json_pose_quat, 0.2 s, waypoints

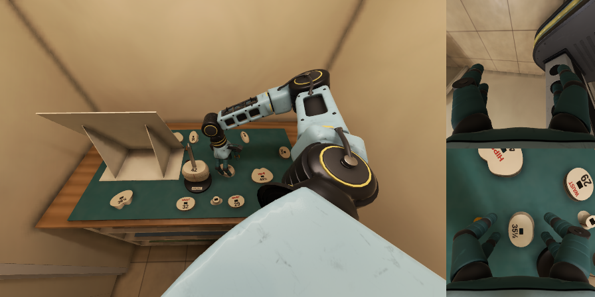R 339 -338 921, -32 -12 -94, -34 94 0, 72, tips 19 -44 131, 19 44 131, -19 44 131, -19 -44 131. L -79 289 505, -42 -12 -90, 62 -76 -19, 112, tips 19 66 131, 19 -66 131, -19 -66 131, -19 66 131. Base. Head -46 50. Camera 105 -56 1479, 44 -46 -77, -72 -70 0
{"right": {"position": [0.339, -0.338, 0.921], "rotation": [0.172, 0.170, -0.970, 0.031], "gripper": 0.072, "thumb": [0.019, -0.044, 0.131], "index": [0.019, 0.044, 0.131], "middle": [-0.019, 0.044, 0.131], "ring": [-0.019, -0.044, 0.131]}, "left": {"position": [-0.079, 0.289, 0.505], "rotation": [0.018, -0.911, -0.347, 0.223], "gripper": 0.112, "thumb": [0.019, 0.066, 0.131], "index": [0.019, -0.066, 0.131], "middle": [-0.019, -0.066, 0.131], "ring": [-0.019, 0.066, 0.131]}, "base": [0.000, 0.000, 0.000], "head": [-0.797, 0.880]}

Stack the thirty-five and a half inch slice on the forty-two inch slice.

{"right": {"position": [0.340, -0.337, 0.893], "rotation": [0.171, 0.166, -0.971, 0.031], "gripper": 0.073, "index": [0.019, 0.045, 0.131], "middle": [-0.019, 0.045, 0.131]}}
